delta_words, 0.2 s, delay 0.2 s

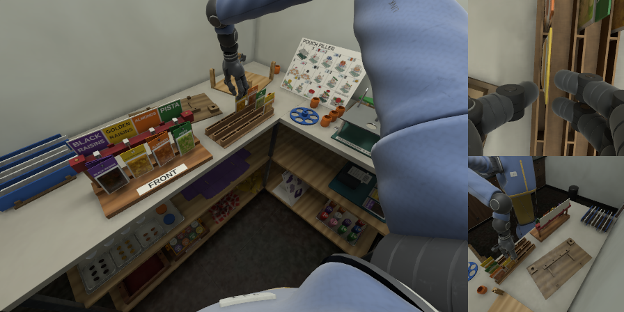R 14 488 867, 14 98 14, 71 -1 -71, 14, tips 0 -19 177, 15 17 178, -15 17 178. Base. Camera 635, 0 74 68, 100 0 0

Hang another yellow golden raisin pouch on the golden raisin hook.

R right 1 down 12t500500500i500500500m500500500 B500500500
